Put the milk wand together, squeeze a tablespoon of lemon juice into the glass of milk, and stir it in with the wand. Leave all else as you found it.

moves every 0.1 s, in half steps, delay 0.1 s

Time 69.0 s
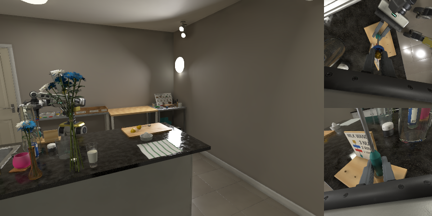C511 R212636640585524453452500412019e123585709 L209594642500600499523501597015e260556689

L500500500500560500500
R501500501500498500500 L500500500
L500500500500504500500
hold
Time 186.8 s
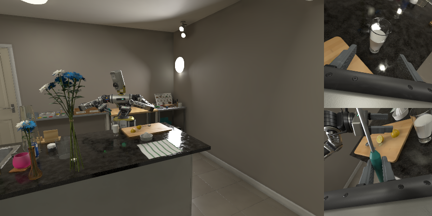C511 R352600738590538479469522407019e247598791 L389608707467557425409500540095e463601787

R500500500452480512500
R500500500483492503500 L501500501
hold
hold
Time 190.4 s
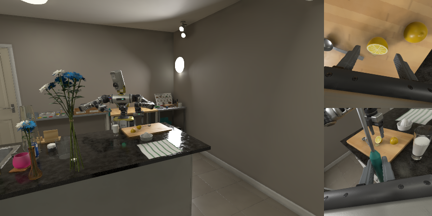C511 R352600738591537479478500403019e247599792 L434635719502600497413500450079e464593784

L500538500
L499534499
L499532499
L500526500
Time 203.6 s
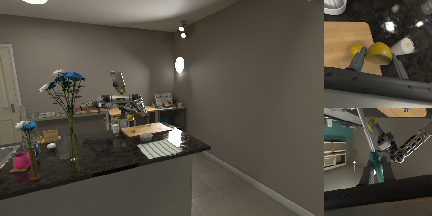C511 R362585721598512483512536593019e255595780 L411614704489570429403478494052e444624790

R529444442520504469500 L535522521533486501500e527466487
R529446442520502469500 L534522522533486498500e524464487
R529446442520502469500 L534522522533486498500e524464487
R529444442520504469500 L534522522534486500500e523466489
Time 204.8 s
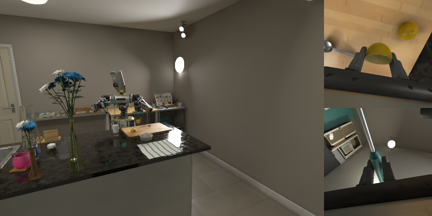C511 R383567682594476477523500597019e301595758 L434632719502600495412499452052e458603784

R500566497 L504558504e517496511
R500572500 L503560500e516502513
R500572500 L500554500e509510511
R500572500501500499500 L500536500
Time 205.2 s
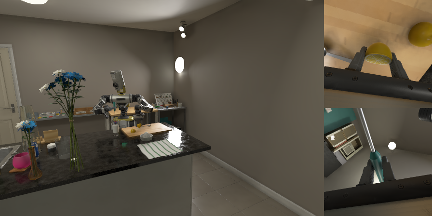C511 R383581681594476477524500597019e303600760 L434643719502600497413500451052e461603785

R500566500 L500518500
R500540500 L500506500
R500512500
hold
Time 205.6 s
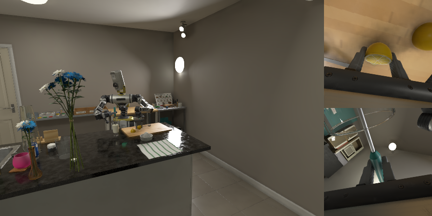C511 R383592681594475477524500597019e306605761 L434647719502600497413500451052e461604786

R500500500
R500502500 L500502500500500500527
R501514499
R501526496
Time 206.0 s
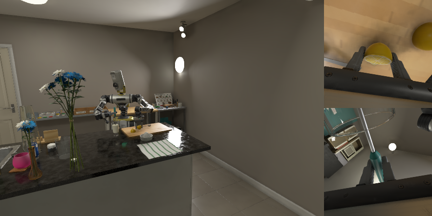C511 R383593681594476477524500597019e306605761 L434647719502600497413500451072e461604786

R499518493
R493504496 L500496500
R487498501 L499482501
R489500509 L499464501
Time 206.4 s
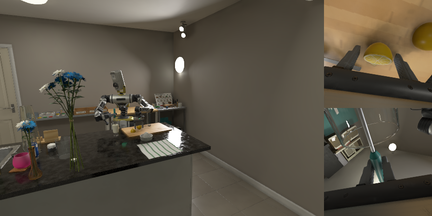C511 R382596680594476477524500597019e308605761 L434646719502600497413500451079e461604786

R497500514 L499448501
R507500516 L497436500e508462491
R514502508 L490440501492506500500e516460496
R518500501 L482448502484514499500e520470506
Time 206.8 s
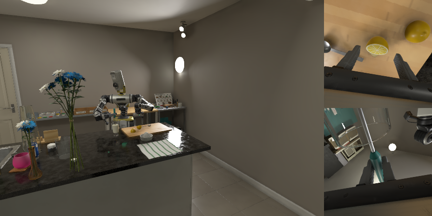C511 R382596683594476477524500597019e304608763 L434634720502600496413500451079e462599785

R516500493 L473460502479520499500e521478510
R510498484 L467466499475522500500e520484511
R501498482 L463468500475524500500e516496513
R493500484 L463468500473526499500
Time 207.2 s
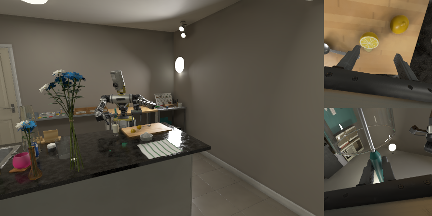C511 R385596681594476477524500597019e308606762 L427625720501598479406493466079e467594787

R486500492 L465470502473526499500
R482498499 L465470502472524500500
R484500507 L462470502472524500500
R490500516 L462470502473524499500
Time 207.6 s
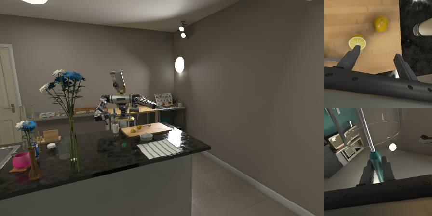C511 R381596680594476477524500597019e308604761 L418618720495590456401489489079e470594790

R499500518 L462472502475524500500
R507500516 L462474502473524502500
R516500510 L462476502472524500500
R518500501 L462476504473524499500
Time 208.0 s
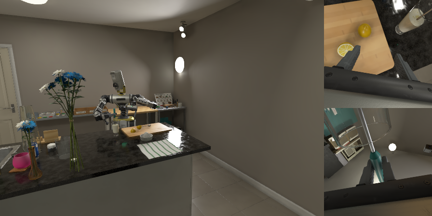C511 R382596683594476477524500597019e304608763 L411612720487581442401490507079e471595791

R516500493 L462476504473526499500
R510500484 L460478503473526499500
R501498482 L460478503473524499500
R493500484 L462478504475522500500
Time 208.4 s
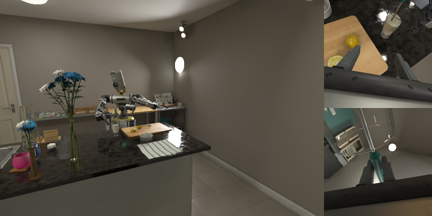C511 R385596681594476477524500597019e308606762 L402607721476568430404495528079e472596794

R486500492 L470482504480518500500
R482498499 L480488503486514500500
R483498506 L490494501492508500500
R489500514
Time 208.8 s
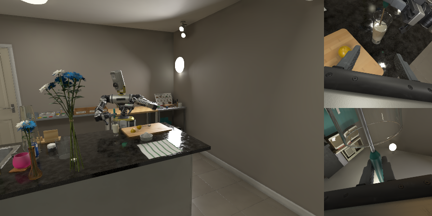C511 R382596679594476477524500597019e309603761 L396604722467558425408500540079e473597795

R499500518
R509500517
R516502510
R518500501
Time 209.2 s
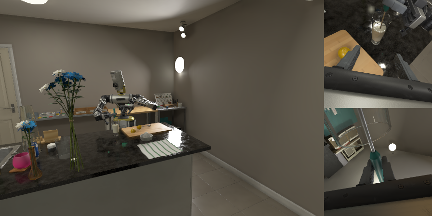C511 R382596683594476477524500597019e304608763 L396604722467557425409500541079e473598795

R516500493
R510500484
R500498483
R493498484
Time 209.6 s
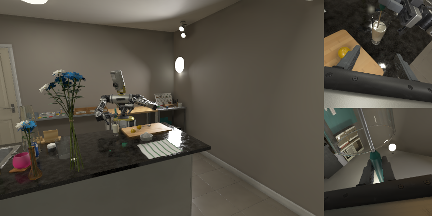C511 R385596681594476477524500597019e308606762 L396604722467557425409500541079e473598795

R486500492
R483500500
R483500506
R490500513
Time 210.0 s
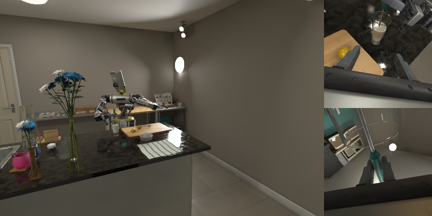C511 R382596680594476477524500597019e309604761 L396604722467557425409500541079e473598795

R499500518
R509500517
R516500510
R518500501
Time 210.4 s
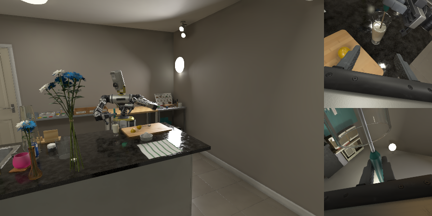C511 R382596683594476477524500597019e304608763 L396604722467557425409500541079e473598795

R516500493
R508500486
R500498483
R493498484
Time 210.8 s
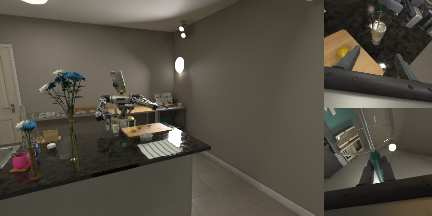C511 R385596681594476477524500597019e308606762 L396604722467557425409500541079e473598795

R487498490
R482500499
R483500506
R489500514
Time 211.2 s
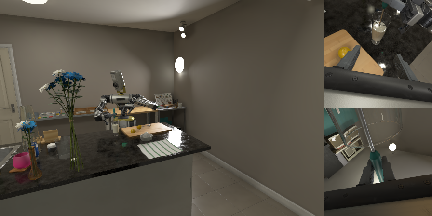C511 R381596679594476477524500597019e309603761 L396604722467557425409500541079e473598795

R499500518
R509500517
R516500510
R518500501 L500500500
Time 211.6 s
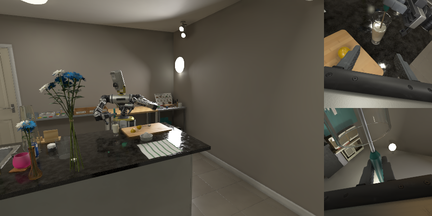C511 R382596683594476477524500597019e304608763 L396604722467557425409500541079e473598795

R516500493
R511500486
hold
hold
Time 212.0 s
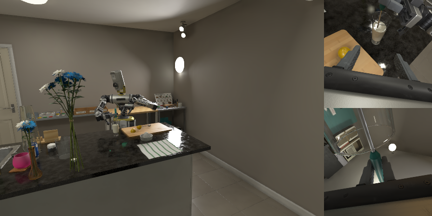C511 R385596681594476477524500597019e308606762 L396604722467557425409500541079e473598795

R500498500
hold
R500500497
R496500493
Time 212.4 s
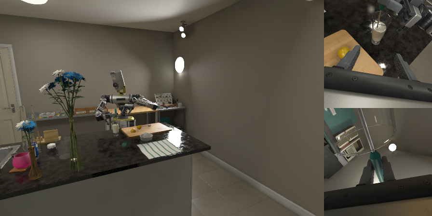C511 R385596681594476477524500597019e309605761 L396604722467557425409500541079e473598795

R491498489
R486500492
R482500499
R483500506
